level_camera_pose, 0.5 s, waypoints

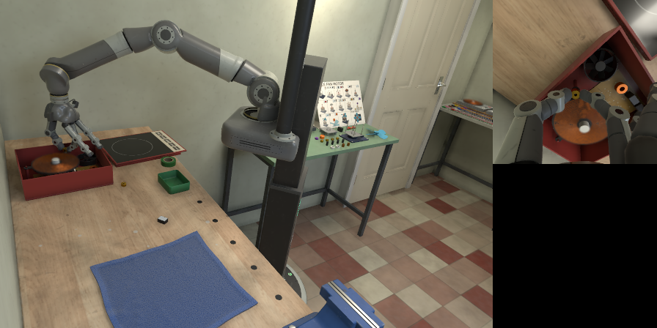R -613 650 1256, -1 100 0, 98 1 -21, 12, tips 0 -17 175, 30 126 155, 0 18 177, -30 124 158. Base. Camera 1615, 5 46 89, 99 -12 0
R347662564499600500598501479012t500500500i500500500m500500500r500500500 B500500500

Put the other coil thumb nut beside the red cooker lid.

R347663564500600500598500479023t500493502m500503500r500503497
